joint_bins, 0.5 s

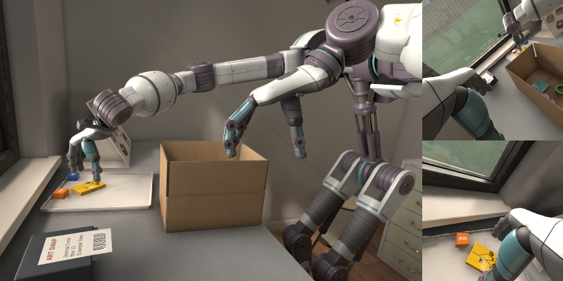R joints 102 18 -94 62 45 -84 101, 941 -134 849, 0 -2 -100, 63 -77 2, 88, tips 22 3 153, 30 112 155, 6 113 154. L joints 96 82 -72 137 63 -63 45, 556 292 1044, 1 -1 -100, -97 26 -1, 119, tips 21 14 152, 30 -130 154, 6 -130 155. Torso joints 467. Base. Camera 827 718 1177, -33 -91 -25, -95 32 7

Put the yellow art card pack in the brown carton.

119 123 129 118 122 133 133 154 128 133 128 128 122 128 128 121 128 128 128 128 128 128 128 128 255 128 128 128 128 128 128 128 128 128 128 128 128 128
